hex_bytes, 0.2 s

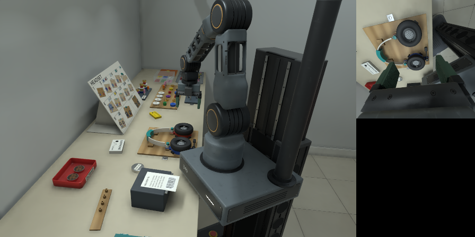R 58 441 1043, 0 100 0, 99 0 -11, 85. Base. Camera 621, 1 44 90, 100 -3 0

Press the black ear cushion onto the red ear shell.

74B85A7AE800800800000800800800
